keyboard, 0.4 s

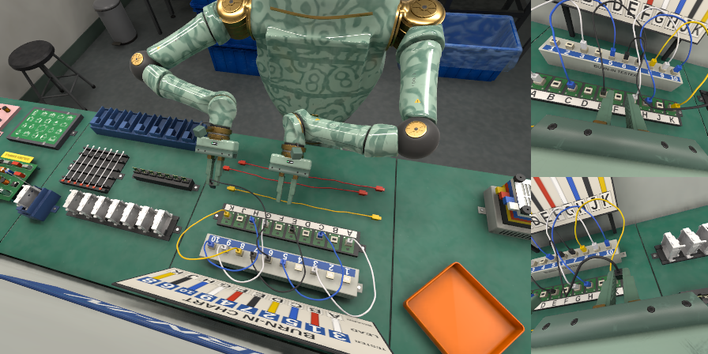R -211 666 393, -20 58 -79, -97 1 25, 13. L -9 700 343, -22 57 -79, -96 -1 26, 21. Base. Camera 818, -8 86 51, 100 9 0

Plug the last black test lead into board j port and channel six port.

R> d56 f51 s28 x13 L> d68 r19 w3
